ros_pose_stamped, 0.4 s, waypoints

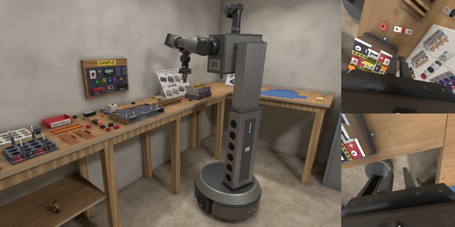R 501 -290 1033, 0 0 -100, 38 -92 0, 27. L 542 118 1020, -1 1 -100, 78 62 0, 9. Base. Camera -1140 1154 1321, 84 -44 -30, -46 -89 0
right_pose: {position: {x: 0.5009, y: -0.2903, z: 1.0329}, orientation: {x: -0.981, y: -0.194, z: 0.000, w: 0.000}}
right_gripper: {position: 0.0268}
left_pose: {position: {x: 0.5421, y: 0.1178, z: 1.0204}, orientation: {x: -0.435, y: -0.900, z: -0.001, w: 0.004}}
left_gripper: {position: 0.0090}
base: {forward: 0.0000, left: 0.0000, turn_left: 0.000}

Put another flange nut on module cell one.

right_pose: {position: {x: 0.5007, y: -0.2901, z: 1.0327}, orientation: {x: -0.981, y: -0.194, z: 0.000, w: 0.001}}
left_pose: {position: {x: 0.5495, y: 0.0621, z: 0.9978}, orientation: {x: -0.295, y: -0.956, z: 0.000, w: 0.003}}
left_gripper: {position: 0.0002}
